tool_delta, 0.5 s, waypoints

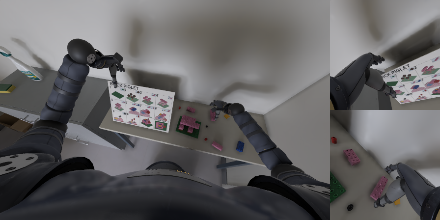R 350 679 401, 0 100 1, -1 -1 100, 96, tips 15 -12 123, 24 106 124, 7 107 125, -10 40 66, -21 39 60. L -237 398 440, 0 100 0, -9 0 -100, 96, tips 15 12 123, 21 -106 124, 4 -106 125, -13 -107 122, -28 -104 102. Base. Camera 1508, 0 85 52, 100 0 0

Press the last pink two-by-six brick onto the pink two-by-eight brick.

R482505514500500517500t500500500i500500500m500500500r500500500l500500500 L500500500 B500500500
